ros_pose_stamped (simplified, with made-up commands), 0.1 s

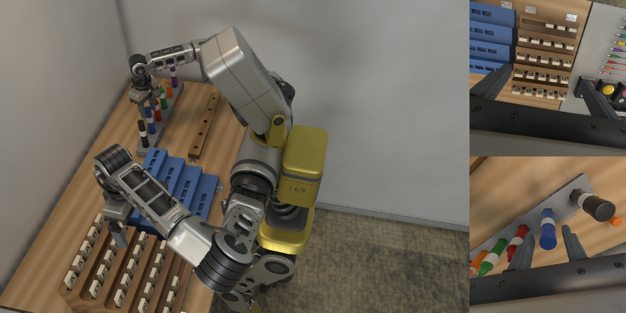R 544 -243 148, 0 0 -100, 28 96 0, 44. L 290 342 361, 0 0 -100, 0 100 0, 110. Base. Camera -73 776 1159, 17 -65 -74, -97 -26 0
right_pose: {position: {x: 0.5440, y: -0.2429, z: 0.1477}, orientation: {x: 0.143, y: 0.990, z: 0.001, w: 0.002}}
right_gripper: {position: 0.0438}
left_pose: {position: {x: 0.2903, y: 0.3420, z: 0.3609}, orientation: {x: 0.000, y: 1.000, z: 0.000, w: 0.000}}
left_gripper: {position: 0.1100}
base: {forward: 0.0000, left: 0.0000, turn_left: 0.000}

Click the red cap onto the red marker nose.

right_pose: {position: {x: 0.5432, y: -0.2427, z: 0.1626}, orientation: {x: 0.152, y: 0.988, z: 0.001, w: -0.002}}
left_pose: {position: {x: 0.2902, y: 0.3420, z: 0.3609}, orientation: {x: 0.000, y: 1.000, z: 0.000, w: 0.000}}
base: {forward: -0.0001, left: 0.0000, turn_left: 0.000}
